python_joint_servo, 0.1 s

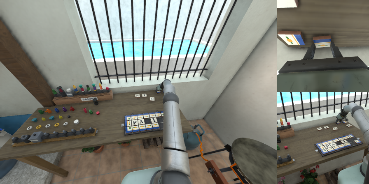R joints 18 73 -6 38 32 42 134, 845 -225 25, 55 9 -83, -15 99 0, 49. Torso joints 499. Camera 18 138 702, 77 -11 -63, -14 -99 0
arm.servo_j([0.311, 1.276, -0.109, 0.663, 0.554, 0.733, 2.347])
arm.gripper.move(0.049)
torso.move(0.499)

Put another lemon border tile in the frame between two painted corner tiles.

arm.servo_j([0.342, 1.174, -0.053, 0.816, 0.565, 0.715, 2.218])
arm.gripper.move(0.038)
